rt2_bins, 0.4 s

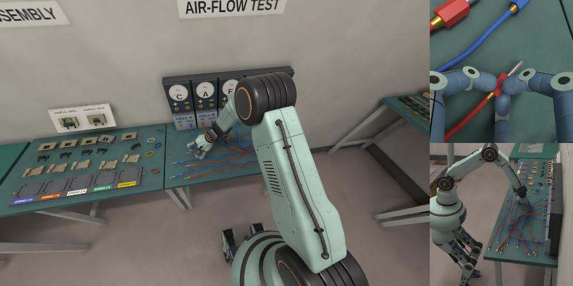R 493 241 8, 6 61 -79, 90 31 31, 10, tips 0 -14 132, 8 5 130, -12 9 132. Base. Head -10 54. Camera 45 197 693, 58 -10 -81, -17 -98 0

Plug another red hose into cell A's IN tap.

0 128 128 140 128 128 128 255 128 127 129 128 129 129 128 128 128 128 128 128 128 128
